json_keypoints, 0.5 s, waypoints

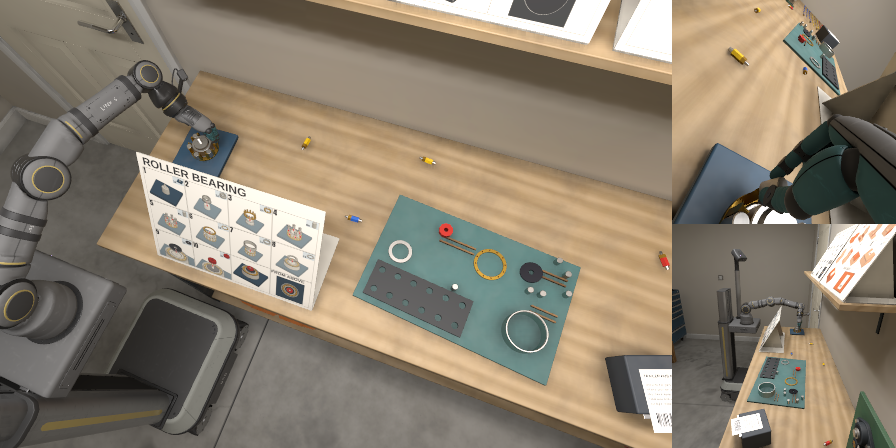R 609 -164 939, 2 -7 -100, -25 -97 6, 3, tips 13 27 105, 13 48 106, 5 37 56. Base. Camera 170 -740 1871, 32 18 -93, 36 -93 -5
{"arm": {"points": [605.6, -155.4, 1058.3, 611.4, -152.7, 937.9, 605.7, -174.7, 939.3], "thumb": [12.7, 27.1, 104.9], "index": [13.2, 48.3, 106.0], "middle": [5.5, 36.9, 56.3]}, "base": [0.0, 0.0, 0.000]}

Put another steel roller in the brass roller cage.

{"arm": {"points": [606.2, -155.9, 1055.6, 611.6, -154.5, 935.3, 606.6, -173.8, 936.5], "thumb": [13.4, 33.9, 103.3], "index": [13.8, 43.0, 104.9], "middle": [5.5, 36.9, 56.9]}, "base": [0.0, 0.2, 0.000]}
